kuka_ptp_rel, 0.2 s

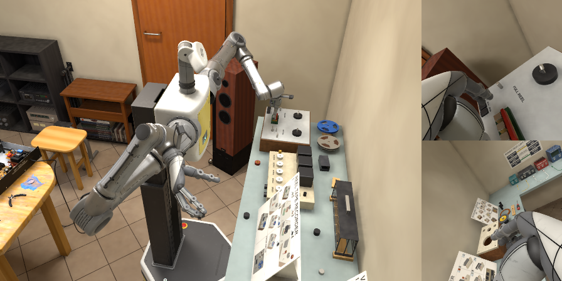R joints -45 66 108 144 -106 104 -49, 258 -531 551, 91 -9 -39, -16 -97 -16, 104, tips 9 -10 133, 25 112 135, 7 113 135, -11 113 131. L joints 32 97 -64 135 51 -93 149, 411 541 173, 0 0 -100, 2 -100 0, 104, tips 9 10 133, 26 -112 135, 7 -112 135, -10 -43 72. Torso joints 794. Base. Camera 420 -1241 1305, -17 77 -61, 98 21 -1

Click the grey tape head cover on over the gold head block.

L: PTP_REL {A1 0.57, A2 0.76, A3 0.62, A4 0.64, A5 1.12, A6 -0.41, A7 -0.31}
L: GRIP(92.4)
L: SET_thumb({thumb_x 1.1, thumb_y -6.9, thumb_z 0.1})
L: SET_index({index_x 0.0, index_y 6.5, index_z 0.1})
L: SET_middle({middle_x 0.1, middle_y 8.7, middle_z 0.1})
